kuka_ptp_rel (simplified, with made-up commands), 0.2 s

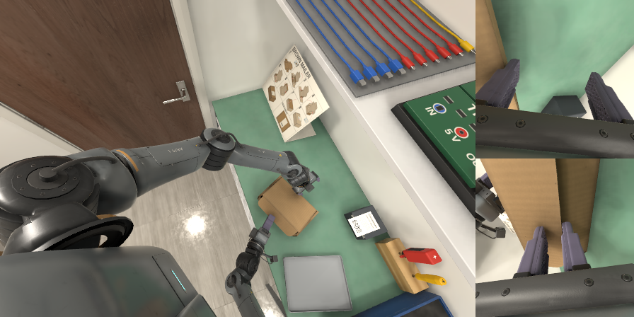R joints 7 6 -93 52 64 -8 -45, 363 11 73, 92 26 -28, -27 -7 -96, 22. L joints 51 7 -89 46 -27 -18 12, 595 -1 97, 40 -30 -87, 90 -6 43, 87. Torso joints 741. Base. Camera 199 43 970, 26 29 -92, 75 -67 0

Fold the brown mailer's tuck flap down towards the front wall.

R: PTP_REL {A1 1.64, A2 3.17, A3 -0.40, A4 7.82, A5 0.21, A6 -2.85, A7 -4.02}
R: GRIP(20.9)
L: PTP_REL {A1 -0.05, A2 0.20, A3 0.01, A4 0.44, A5 0.00, A6 -0.23, A7 0.08}
L: GRIP(90.6)
